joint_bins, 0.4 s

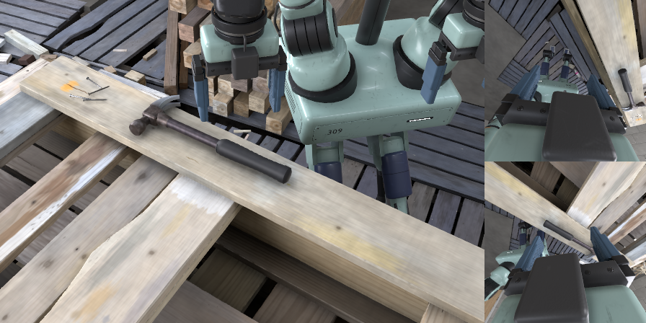R joints 15 -1 1 74 -17 92 -18, 290 -395 384, 0 0 -100, 0 -100 0, 94. L joints -45 21 3 79 -21 89 49, 294 -46 362, 0 0 -100, 0 -100 0, 94. Torso joints 271. Camera 885 -517 887, -68 15 -71, 20 98 0

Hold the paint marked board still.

130 123 125 136 131 122 119 163 128 130 129 129 125 123 123 142 128
